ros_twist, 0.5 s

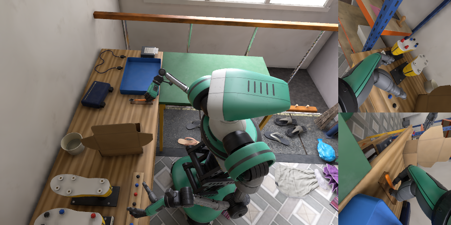R 306 -516 28, 61 -18 -77, 28 96 0, 1, tips 16 34 124, 16 55 126, 7 45 63, -10 43 56, -22 42 51. L 521 141 180, 54 -78 -33, -74 -62 27, 96, tips 15 12 123, 21 -106 124, 4 -106 125, -13 -107 122, -28 -104 102. Base. Camera 501 405 1094, -23 -57 -79, -94 33 3

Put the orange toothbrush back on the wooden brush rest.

right_twist: {linear: {x: 0.001, y: 0.000, z: -0.001}, angular: {x: 0.00, y: 0.00, z: 0.00}}
right_gripper: {position: 0.008}
right_thumb: {thumb_x: -0.002, thumb_y: -0.025, thumb_z: 0.004}
right_index: {index_x: -0.003, index_y: 0.025, index_z: 0.005}
right_middle: {middle_x: 0.000, middle_y: 0.000, middle_z: 0.002}
right_ring: {ring_x: 0.000, ring_y: 0.000, ring_z: 0.000}
right_little: {little_x: 0.000, little_y: 0.000, little_z: 0.000}
left_twist: {linear: {x: 0.000, y: 0.000, z: 0.000}, angular: {x: 0.00, y: 0.00, z: 0.00}}
left_gripper: {position: 0.096}
left_thumb: {thumb_x: 0.000, thumb_y: 0.000, thumb_z: 0.000}
left_index: {index_x: 0.000, index_y: 0.000, index_z: 0.000}
left_middle: {middle_x: 0.000, middle_y: 0.000, middle_z: 0.000}
left_ring: {ring_x: 0.000, ring_y: 0.000, ring_z: 0.000}
left_little: {little_x: 0.000, little_y: 0.000, little_z: 0.000}
cmd_vel: {linear: {x: 0.000, y: 0.000}, angular: {z: 0.000}}
